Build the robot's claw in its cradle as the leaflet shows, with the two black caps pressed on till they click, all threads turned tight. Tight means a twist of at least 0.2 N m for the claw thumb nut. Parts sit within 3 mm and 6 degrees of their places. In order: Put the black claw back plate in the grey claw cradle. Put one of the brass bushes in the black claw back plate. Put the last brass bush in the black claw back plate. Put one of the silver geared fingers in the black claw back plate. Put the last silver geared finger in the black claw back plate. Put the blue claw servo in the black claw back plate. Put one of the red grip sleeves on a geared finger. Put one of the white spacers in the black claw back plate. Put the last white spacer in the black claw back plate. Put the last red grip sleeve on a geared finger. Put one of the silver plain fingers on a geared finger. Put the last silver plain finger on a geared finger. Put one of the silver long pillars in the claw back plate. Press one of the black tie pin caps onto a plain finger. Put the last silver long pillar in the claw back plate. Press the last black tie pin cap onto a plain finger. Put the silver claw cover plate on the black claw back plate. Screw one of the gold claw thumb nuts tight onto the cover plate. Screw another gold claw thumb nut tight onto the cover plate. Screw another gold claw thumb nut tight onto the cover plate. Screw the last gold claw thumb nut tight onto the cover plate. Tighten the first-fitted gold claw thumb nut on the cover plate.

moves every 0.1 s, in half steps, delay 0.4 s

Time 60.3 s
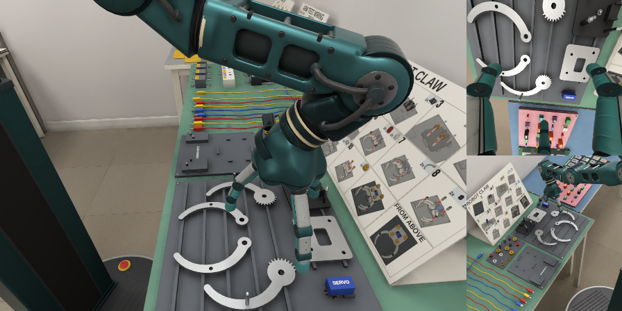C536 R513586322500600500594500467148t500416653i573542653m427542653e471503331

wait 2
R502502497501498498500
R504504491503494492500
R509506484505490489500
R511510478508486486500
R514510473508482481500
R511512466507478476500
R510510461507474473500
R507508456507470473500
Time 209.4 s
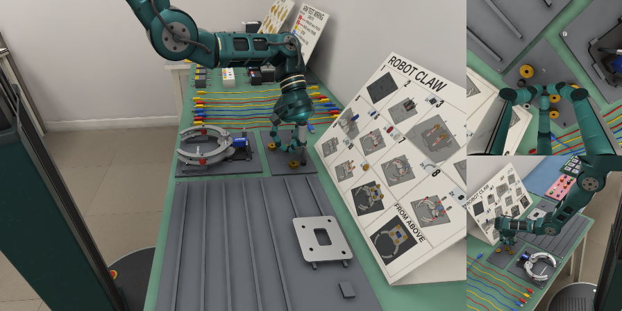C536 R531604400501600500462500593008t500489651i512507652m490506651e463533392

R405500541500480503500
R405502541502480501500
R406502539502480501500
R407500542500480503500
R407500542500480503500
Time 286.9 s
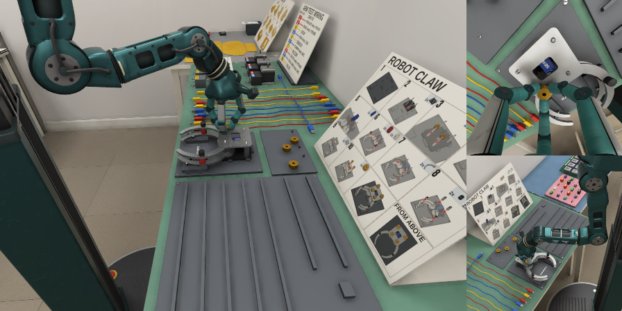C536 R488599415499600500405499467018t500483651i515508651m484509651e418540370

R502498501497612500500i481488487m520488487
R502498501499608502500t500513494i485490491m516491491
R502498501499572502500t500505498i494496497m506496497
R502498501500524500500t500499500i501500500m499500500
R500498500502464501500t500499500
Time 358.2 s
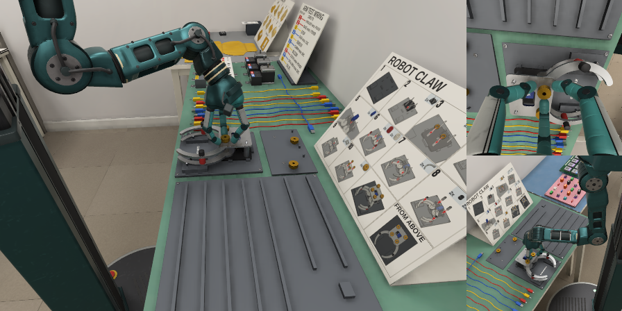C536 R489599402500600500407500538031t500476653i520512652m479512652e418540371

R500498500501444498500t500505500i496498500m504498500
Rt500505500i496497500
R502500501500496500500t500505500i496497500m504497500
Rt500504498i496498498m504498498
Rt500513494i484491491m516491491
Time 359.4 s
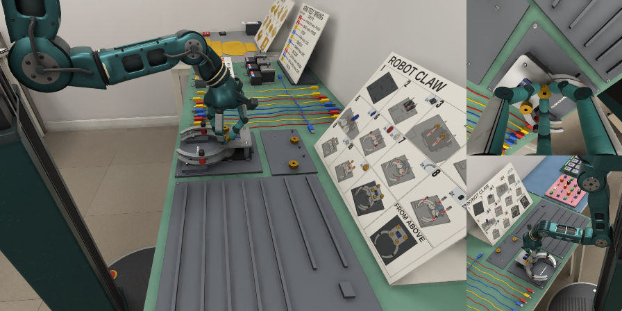C536 R489599402500600500404500473019t500483651i515509652m484509651e412539371

R500498500500566500500
R500498500500566500500
R500498500498564499500
R500500500500564500500
R502500501500566500500
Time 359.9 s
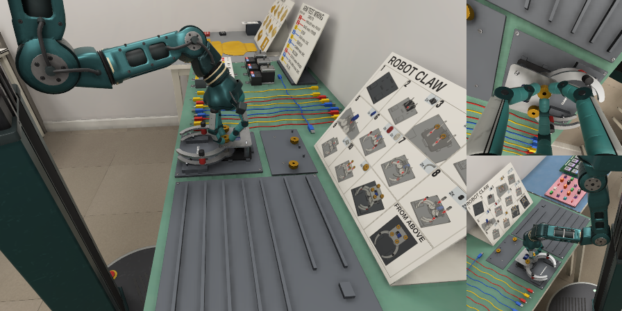C536 R489599402500600500401500512018t500484651i515508651m484509651e415539370

R502498501500568500500
R502498501500566500500
R499500504502562501500t500520488i471484479
R501500506500542500500t500519489i472485479m530483479
Rt500519489i472485480m530483479
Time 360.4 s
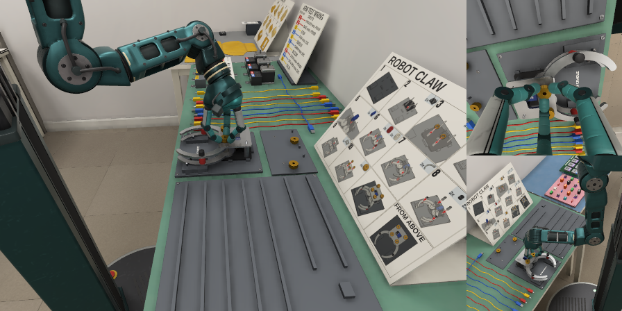C536 R489599402500600500423500564018t500484651i515509651m484509651e422541373

Rt500520488i471485479m530484479
R502500501502502501500i471485479m529484479
Rt500521488i471485479m529484479
Rt500517491i476487484m525487484
Rt500507497i490495495m510495495
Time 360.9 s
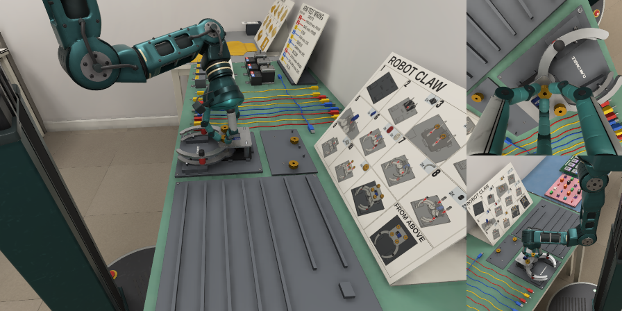C536 R488599402501600500456501590018t500484651i515509651m484509651e428541377

Rt500499500i500500501m499500500
Rt500499500i501500500
Rt500499500i501500500m499501500
Rt500498500i501500499m498501500
Rt500497500i501501499m497502500
Rm498501500
Ri501501499
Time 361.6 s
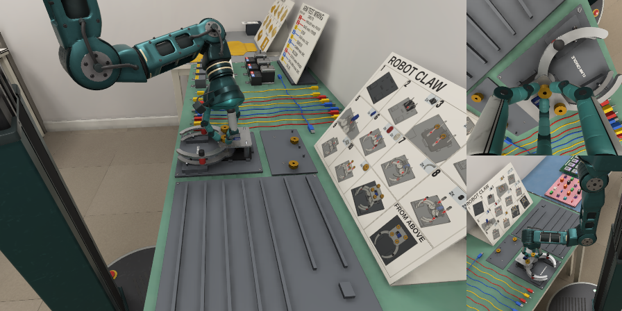C536 R489598402500600500456500590022t500482652i517510653m483510652e428541378

hold
Rt500499500i501501500
Rt500498500i501501501m499500500
hold
Rt500498501i501501501
hold
R500500500500496500500
R500500500500470500500m499500501
R500500500500444500500t500503500i498499500m501500501
R498500499498454499500t500505500i496498500m504498500
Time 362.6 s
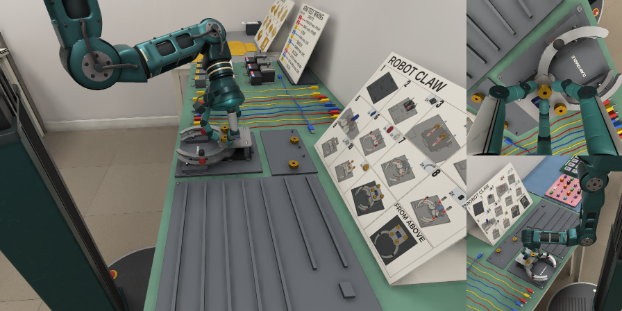C536 R489599402500600500457500590031t500476652i521512652m480512652e429541378

R497498500498480499500t500506500m505497500
Rt500505500i496498500m505497500
Rt500501500i499500500m501499500
R500500500502518501500t500507496i491495495m509495495
R500500500502536501500t500514492i483490489m517490489
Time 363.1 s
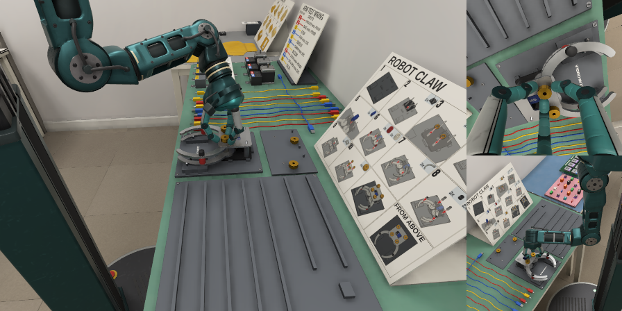C536 R488599402500600499433500574026t500480653i519511652m481511653e425541375

R500500500500546500500t500518490i479488487m521488486
R500500500498546499500t500519490i478487486m523487485
R500498500500536500500t500521489i475486484m525485483
R500498500500524500500t500521488i475485483m526485482
R500498500500520500500
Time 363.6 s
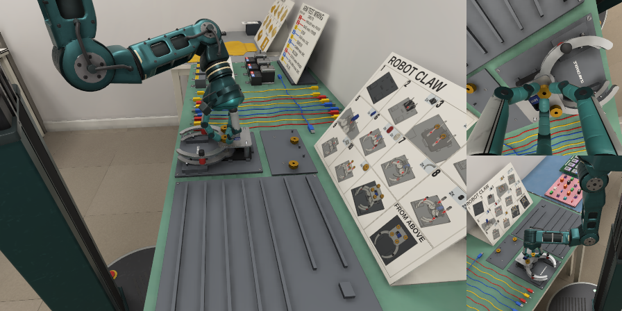C536 R488599402500600500445500584019t500483652i515509651m484509652e426541376

R500498500500518500500
R500498500500518500500
R499498502500518500500
hold
hold
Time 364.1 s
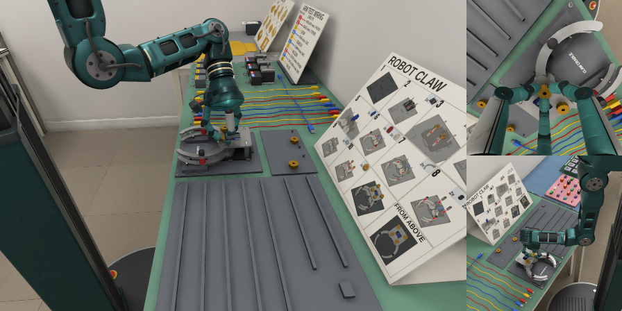C536 R488599402500600500469500595018t500484651i516509651m484509651e430541379

Rt500515492i478487487m523487486
Rt500506498i491495496m509495496
Rt500499500i501500500m500500501
R500500503t500499500m499500500
Rt500499499i501501499m499500499
Rt500499499i501501499m498501499
Rt500498499i502501499
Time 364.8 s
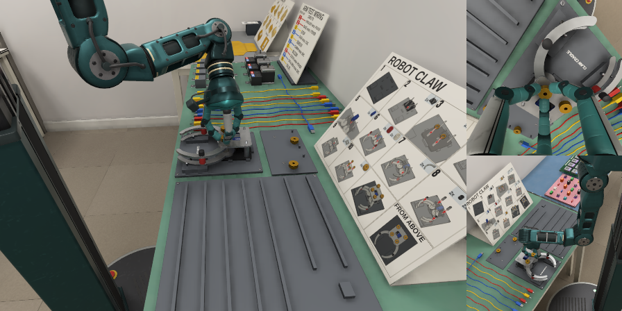C536 R488599402500600500477500597019t500484651i516509651m483510652e431541380

Ri502501500
hold
Rt500498501
Rt500497501i501500501m499501500
Rt500497501
Rt500498501i501501501m499501501
R500498500
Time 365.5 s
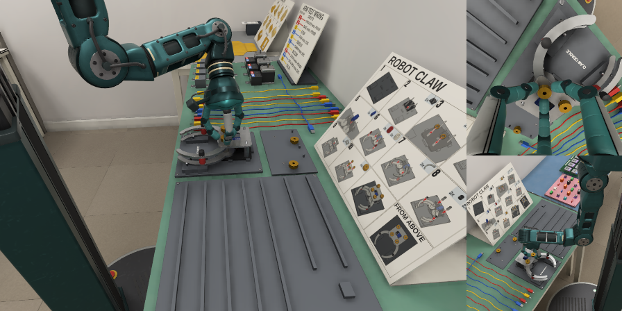C536 R488599402500600500478500597028t500478651i520511651m480511652e431541380

R500488500
R500478500
R503474500500496500500
R510474497500490500500
R526482491500486500500
R541492487500484500500
R556500483500478500500
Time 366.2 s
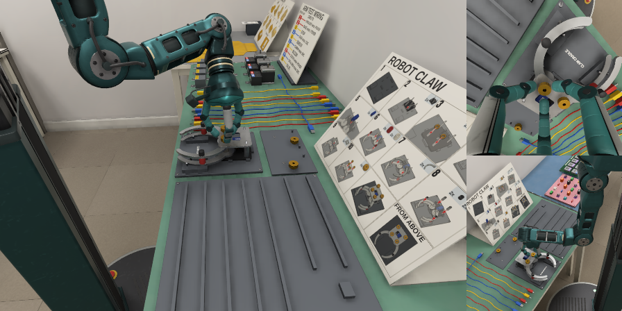C536 R488596402500600500477500597031t500476652i521512652m479512653e431541380

R564502482500470500500
R568500480500466500500
R567500478498464499500
R568500480498464499500
R568502480500466500500
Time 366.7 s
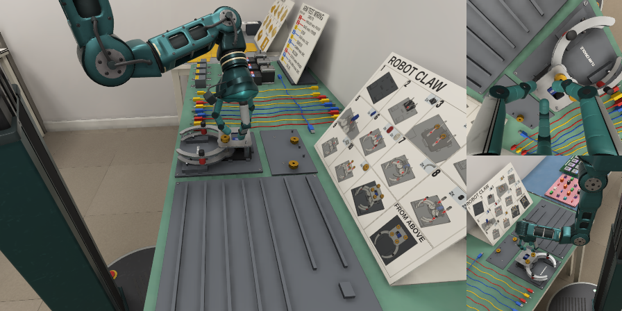C536 R498593399500600500462500592031t500476652i521512652m479512653e434541381

R569516478501466498500
R567532478500466497500
R563548481500466497500
R559554483501468498500
R546548486501476498500
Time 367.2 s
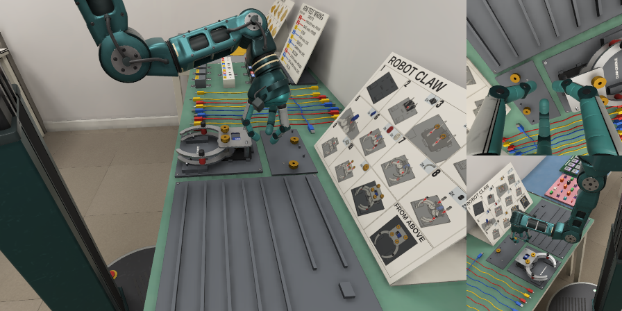C536 R516593393499600500435499576031t500476652i521512652m479512653e443540384

R533536491500484497500
R515520496
R503508500
hold
R497500500500500500500
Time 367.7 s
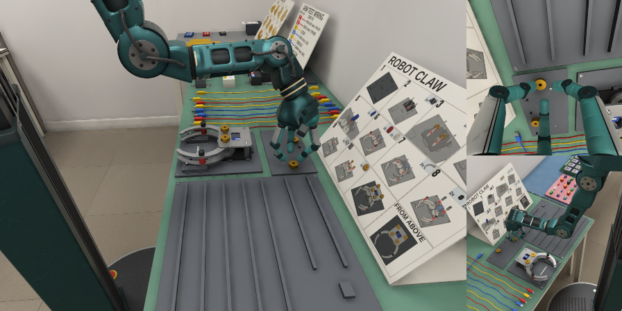C536 R531605389499600500417499556031t500476652i521512652m479512653e453538384

R500500500
hold
R502504501
R500508500
R500512500
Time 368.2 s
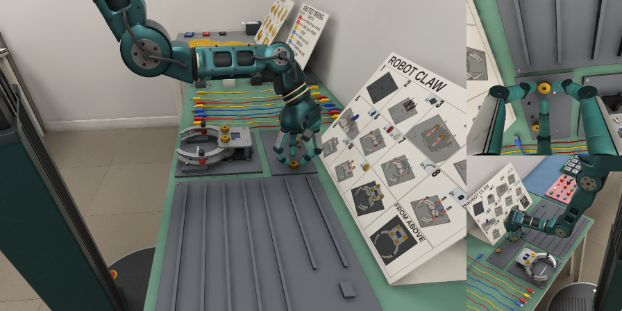C536 R532607388500600500416500554031t500476652i521512652m479512653e454537384

R500512500
R502512501
R502510501
R500508500
R500506500
